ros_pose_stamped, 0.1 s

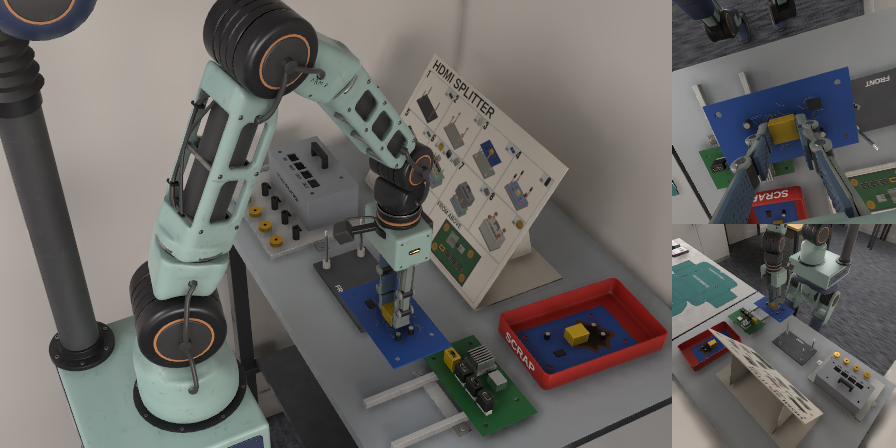R 378 61 988, 1 0 -100, 0 100 0, 31. Base. Camera -137 -770 1970, 34 69 -64, 89 -45 0
pose: {position: {x: 0.3784, y: 0.0605, z: 0.9879}, orientation: {x: 0.001, y: 1.000, z: 0.000, w: 0.003}}
gripper: {position: 0.0311}
base: {forward: 0.0000, left: 0.0000, turn_left: 0.000}

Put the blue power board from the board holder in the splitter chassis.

pose: {position: {x: 0.3915, y: 0.1088, z: 0.9879}, orientation: {x: 0.001, y: 1.000, z: 0.003, w: 0.004}}
gripper: {position: 0.0235}
base: {forward: -0.0002, left: -0.0001, turn_left: 0.000}
